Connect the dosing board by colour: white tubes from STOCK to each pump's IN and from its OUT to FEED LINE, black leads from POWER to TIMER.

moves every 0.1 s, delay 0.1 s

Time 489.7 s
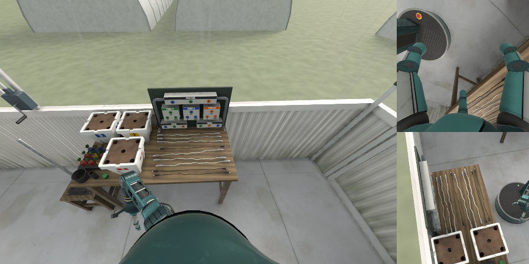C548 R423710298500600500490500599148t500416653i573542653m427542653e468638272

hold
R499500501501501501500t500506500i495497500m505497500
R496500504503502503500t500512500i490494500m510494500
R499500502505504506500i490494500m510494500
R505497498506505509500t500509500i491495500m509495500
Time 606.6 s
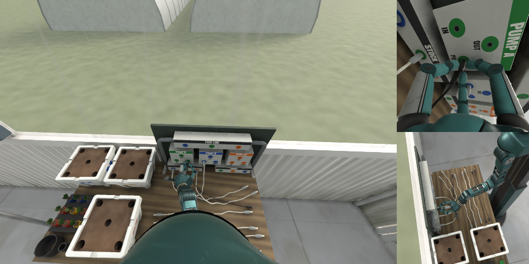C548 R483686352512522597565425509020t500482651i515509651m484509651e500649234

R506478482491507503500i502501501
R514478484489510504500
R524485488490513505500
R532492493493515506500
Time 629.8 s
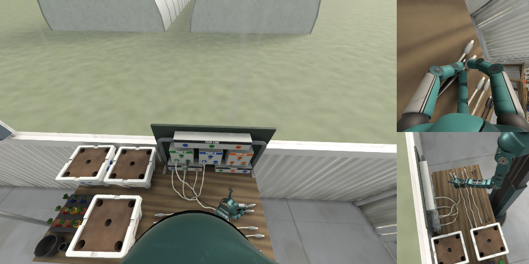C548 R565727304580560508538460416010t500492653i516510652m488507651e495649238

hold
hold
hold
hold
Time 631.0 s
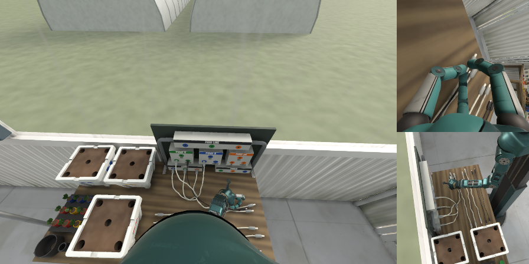C548 R562723315580560507538460416004t500500648i516510652m490506650e499649244

R499509503
R500506501
R500503501
R500501500
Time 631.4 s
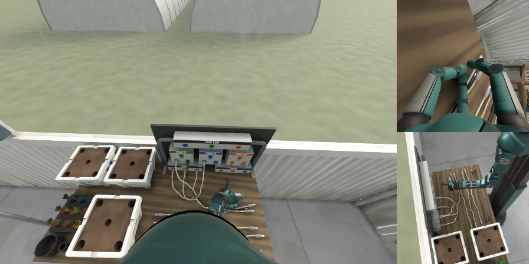C548 R562727317580560508538460416004t500500648i516510652m490506650e501649248

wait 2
Rt500487504i498499500m496502503
Rt500480505i501501501m493504503
Rt500481504i501501500
hold
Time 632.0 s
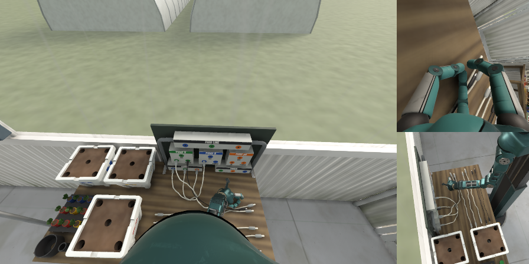C548 R562727317580560508538460416012t500490651i516509652m487507652e501649248

hold
hold
R499499500
R497493499t500499501
R494487499
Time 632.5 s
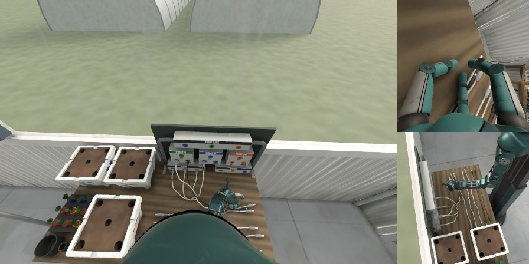C548 R562727317580560508538460416024t500480652i517510652m483510653e501649248

R489489499
R484495498500501500500
R482498499
R484498499500501500500
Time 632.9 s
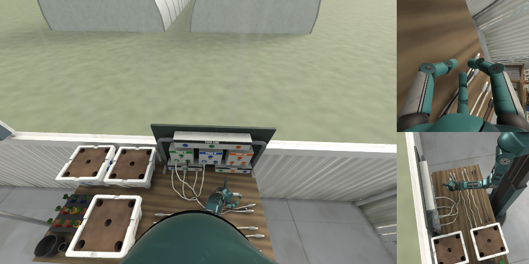C548 R557723317580560507538460416024t500479653i517510652m483510653e499649243

R490499499
hold
R499500500
hold
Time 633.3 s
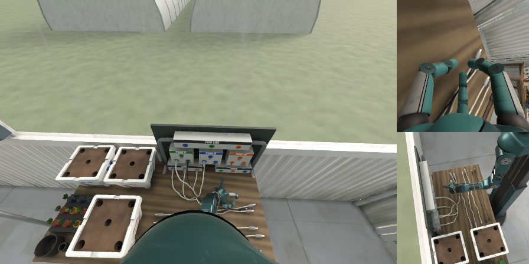C548 R553723316580560507537460416024t500479653i517510652m483510653e498649242

hold
hold
R500491500
R501483498500501500500
R502481490499503499500
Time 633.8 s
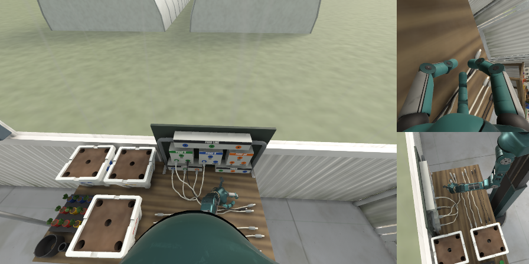C548 R552722316580560506537460416024t500479653i517510652m483510653e498649241

R504483482498506498500
R505490478499506499500
R507499478500505500500
R506512482500503501500
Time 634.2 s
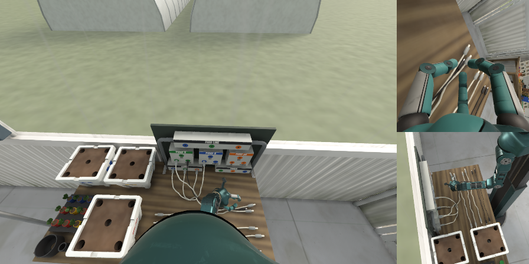C548 R554714310580559500531459414024t500479653i517510652m483510653e496649235

R505520488501502501500
R503519494
R501513499
R500506500
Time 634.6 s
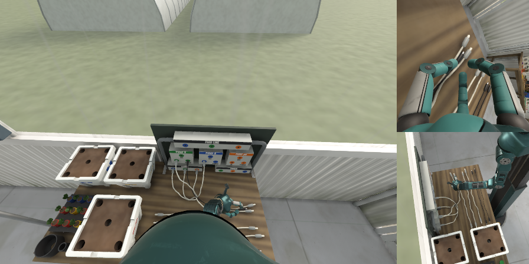C548 R556721304580560498528460413024t500479653i517510652m483510653e495649234

R500502500
hold
hold
hold
